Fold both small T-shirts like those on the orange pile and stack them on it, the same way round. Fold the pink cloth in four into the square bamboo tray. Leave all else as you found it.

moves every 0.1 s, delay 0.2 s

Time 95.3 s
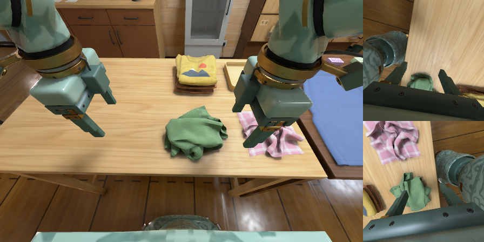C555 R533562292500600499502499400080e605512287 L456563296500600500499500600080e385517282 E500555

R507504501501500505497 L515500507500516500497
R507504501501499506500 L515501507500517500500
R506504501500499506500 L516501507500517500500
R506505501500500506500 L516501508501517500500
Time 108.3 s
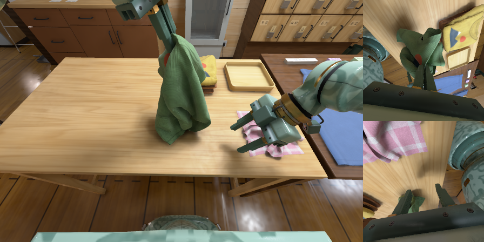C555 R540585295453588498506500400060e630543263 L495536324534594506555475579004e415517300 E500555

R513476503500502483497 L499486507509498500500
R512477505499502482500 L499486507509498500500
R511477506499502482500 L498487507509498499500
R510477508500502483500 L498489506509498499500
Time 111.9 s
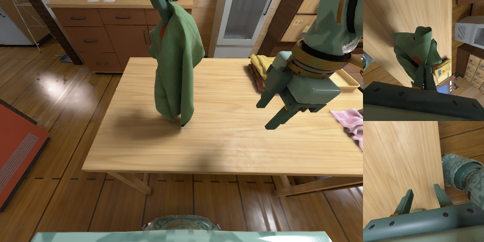C555 R551565300500600500500500400054e619521278 L494525330535588532550454573004e414512298 E500555

hold
hold
hold
hold
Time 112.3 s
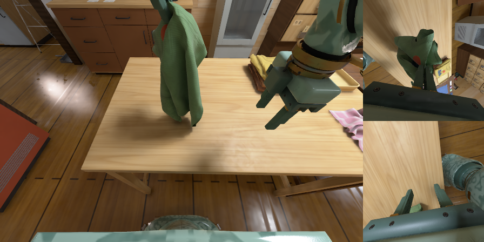C555 R551565300500600500500500400054e619521278 L494525330534588532550454573004e414512298 E500555

hold
hold
hold
hold
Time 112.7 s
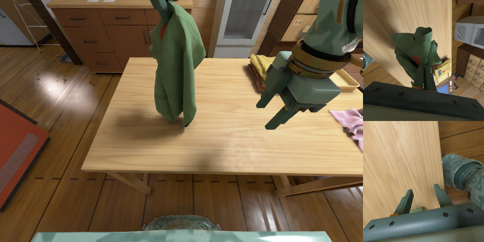C555 R551565300500600500500500400054e619521278 L494525330534588532550454573004e414512298 E500555

hold
hold
hold
hold
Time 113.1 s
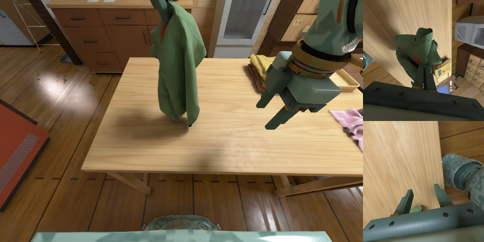C555 R551565300500600500500500400054e619521278 L494525330534588532550454573004e414512298 E500555

hold
hold
hold
hold
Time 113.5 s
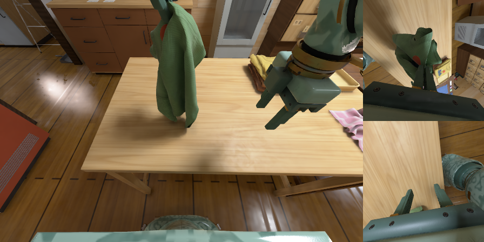C555 R551565300500600500500500400054e619521278 L494525330534588532550454573004e414512298 E500555

hold
hold
hold
hold
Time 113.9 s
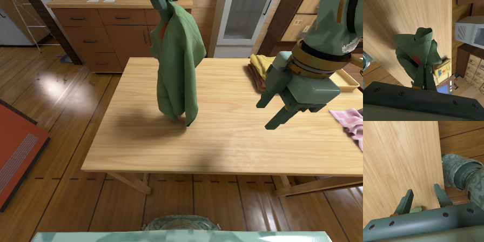C555 R551565300500600500500500400054e619521278 L494525330534588532550454573004e414512298 E500555

hold
hold
hold
hold
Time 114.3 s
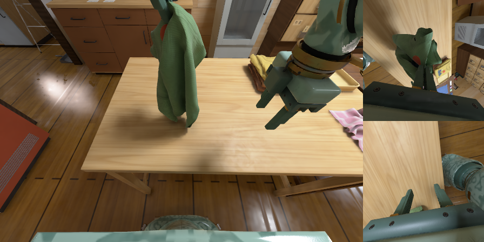C555 R551565300500600500500500400054e619521278 L494525330534588532550454573004e414512298 E500555

hold
hold
hold
hold
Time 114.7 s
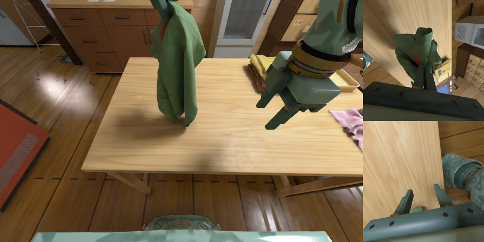C555 R551565300500600500500500400054e619521278 L494525330534588532550454573004e414512298 E500555

hold
hold
hold
hold
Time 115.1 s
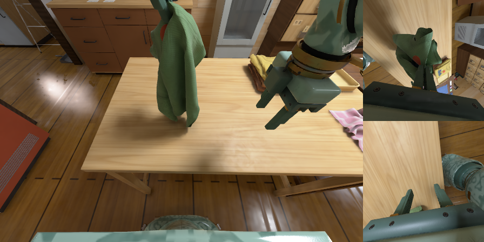C555 R551565300500600500500500400054e619521278 L494525330534588532550454573004e414512298 E500555

hold
hold
hold
hold
hold
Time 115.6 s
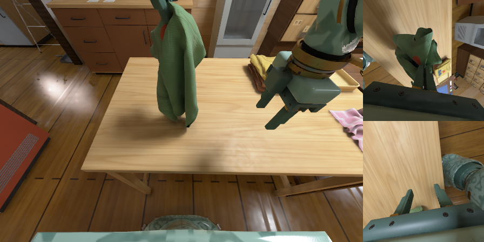C555 R551565300500600500500500400054e619521278 L494525330534588532550454573004e414512298 E500555

hold
L500503505502500500500
L500508511504500500500
L500514519506500500500
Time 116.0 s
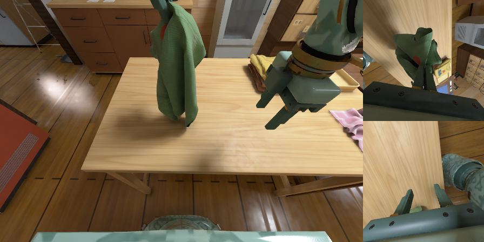C555 R551565300500600500500500400054e619521278 L494525330534588532550454573004e414512298 E500555

L500518524508500500500
L500521525509499499500
L500522524508499499500
L500522523506500500500
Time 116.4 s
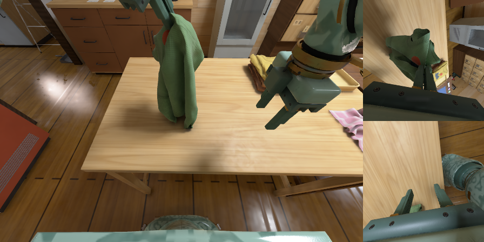C555 R551565300500600500500500400054e619521278 L494532339534585540551448569004e414518300 E500555

L500523522505500500500
L500524521505500500500
L499525521505500500500
L498525521504500500500
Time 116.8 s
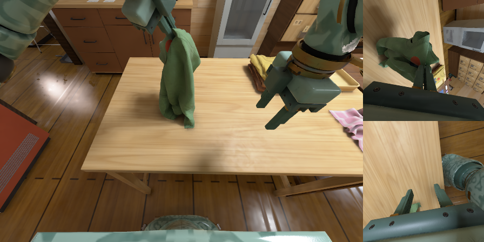C555 R551565300500600500500500400054e619521278 L494542348534581547550442564004e414529302 E500555

L499525520504499500500
L499525520504499500500
L499525520504500499500
L499524520504500499500
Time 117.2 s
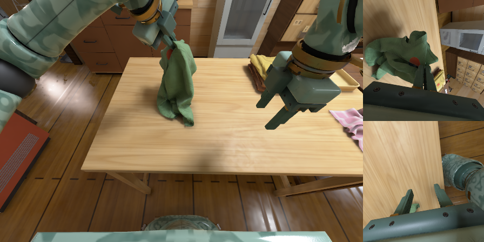C555 R551565300500600500500500400054e619521278 L494553357534579551550439561004e415538302 E500555

L499524520504500500500
L500524520503500500500
L500525521503500500500
L500525521504500500500
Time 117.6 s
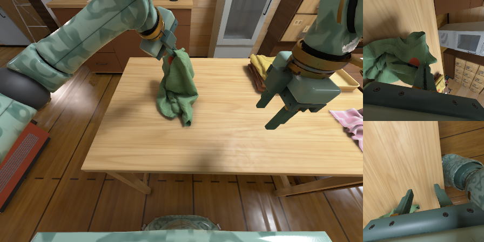C555 R551565300500600500500500400054e619521278 L493563366534576555551436558004e416547302 E500555

L499525520504499500500
L500524520503499499500
L500524520503500499500
L500524521503500500500
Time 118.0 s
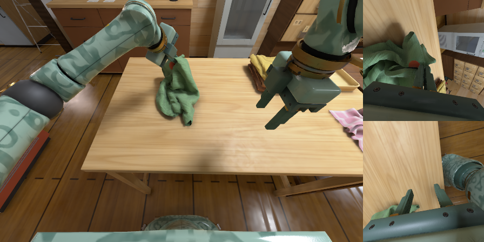C555 R551565300500600500500500400054e619521278 L493574375534574558550433555004e419554301 E500555

L500523522503500500500
L500523522503500500500
L500522522503500500500
L500517518
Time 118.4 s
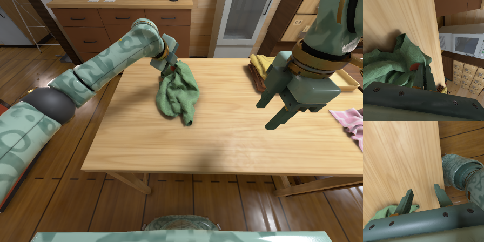C555 R551565300500600500500500400054e619521278 L493584384534572561550431553004e423559301 E500555

L500512513502500500500
L499506507
hold
hold
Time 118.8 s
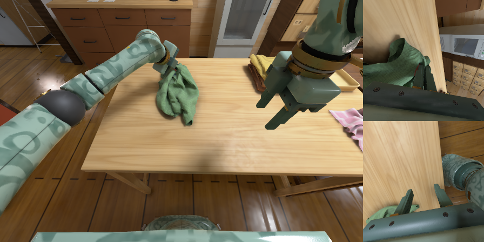C555 R551565300500600500500500400054e619521278 L493591391534570562551430551004e428561301 E500555

hold
L500499499500500500516
hold
hold
hold
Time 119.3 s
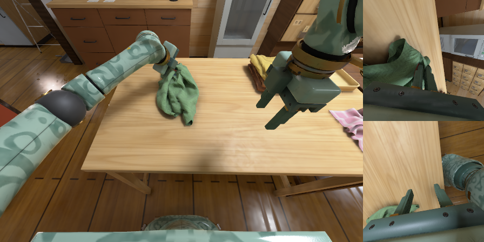C555 R551565300500600500500500400054e619521278 L493591391534570563551430550019e429561301 E500555

L500499499500500500525
L499497498
L498495496500500500503
R497500501 L497488493
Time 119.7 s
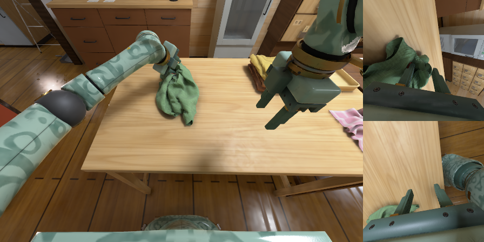C555 R551565300500600500500500400054e619521278 L493591391534570563551430550045e428561301 E500555

R493500502 L496480490500500500505
R489501503 L493470487
R486502505 L491465483
R484503506 L489470482498498500500
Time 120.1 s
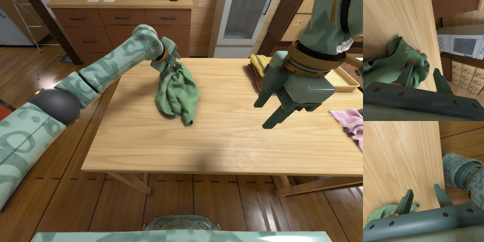C555 R549565301500600500500500400054e618521279 L492585388534570563551430550053e425560301 E500555

R484503506 L488480482494495500500
R484503506 L488489482490492501500
R484503506 L488492481487490502503
R484503506 L489495481486489503500
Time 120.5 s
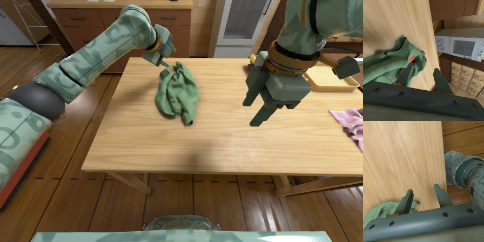C555 R542567304500600500500500400054e613521284 L487575381531573561548433556053e419556301 E500555

R485503506 L488495482486489503500
R485504506 L488496482485489502500
R484504506 L488497481485489502500
R483504506 L489497481485488502500
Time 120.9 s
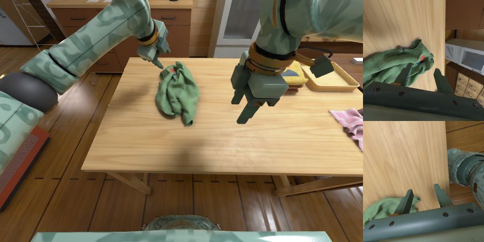C555 R536568307500600500500500400054e607521289 L482573374520584550540447575056e418550302 E500555

R484504506 L489497482486488502500
R485505506 L488497483486489502500
R485505506 L488497483485489503500
R484505505 L488498484485489503500
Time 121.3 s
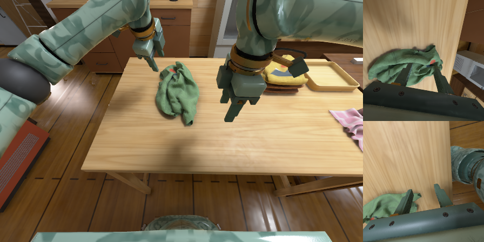C555 R529570309500600500500500400054e601522294 L477572366511593534527464589056e419543303 E500555

R484505505 L489498484486489502500
R484506506 L489499484486489502500
R485506506 L489499485486489502500
R487505505 L491499488488491502500
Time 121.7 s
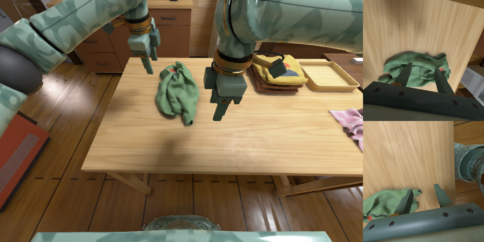C555 R523573312500600500500500400054e594523297 L472571360504599516513484598056e419537304 E500555

R491503503 L493499491491493501500
R495501501 L496499495495496501500
R498500500 L499499498
hold
